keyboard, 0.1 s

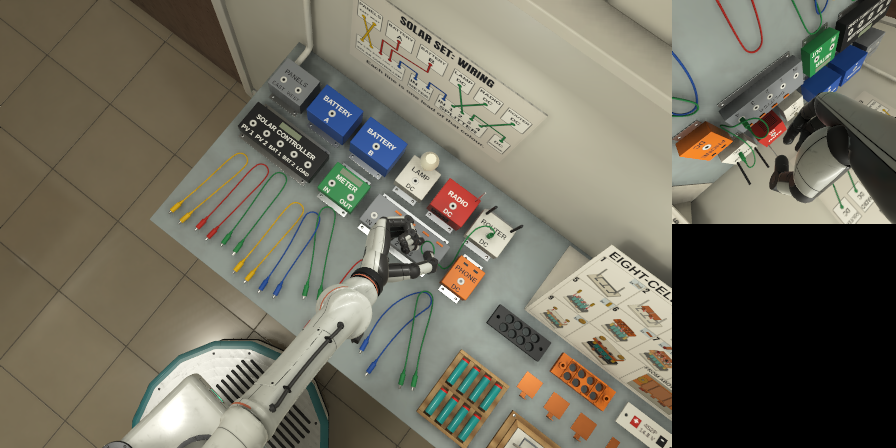R 209 1252 158, 92 33 20, -36 54 76, 10, tips 24 45 155, 25 90 157, 8 61 105, -14 57 94, -31 55 85. Base. Camera 1404, 1 99 16, 100 -1 0

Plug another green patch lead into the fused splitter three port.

> a11 f1 s2 k3 e1 x1
